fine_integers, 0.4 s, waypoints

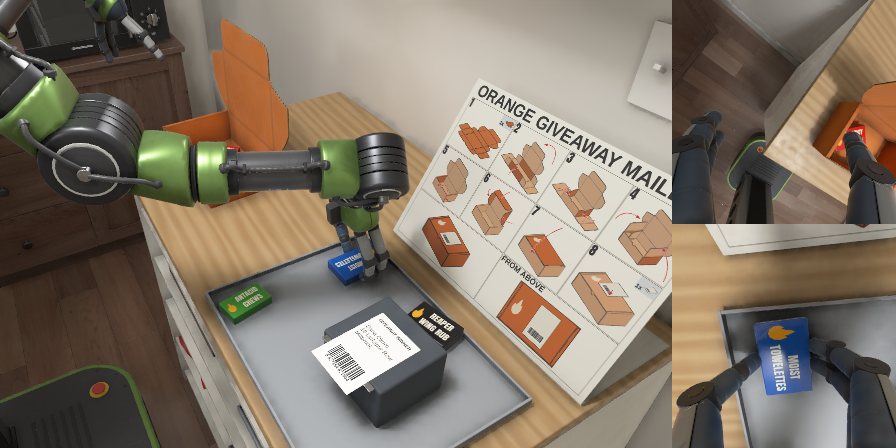R 618 -362 26, 10 1 -100, 0 -100 -1, 50, tips 0 -33 145, 12 34 147, -12 34 147. L 464 306 182, 30 -1 -95, 51 -85 17, 126, tips 0 76 146, 12 -74 147, -12 -74 147. Base. Camera 235 -916 624, 41 67 -62, 85 -52 1
61828,-36196,2559,-31307,52,-1545,4960,0,-3263,14459,1151,3378,14658,-1151,3437,14660,46355,30616,18189,29001,8360,4461,12610,0,7566,14559,1151,-7428,14669,-1151,-7368,14651,0,0,0

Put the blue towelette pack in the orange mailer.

58699,-34122,5729,-31320,1193,-1543,3493,0,-2099,14213,1152,2295,14468,-1152,2257,14460,46341,30618,18191,28997,8360,4459,12575,0,7558,14564,1152,-7417,14677,-1151,-7401,14639,-2,0,1
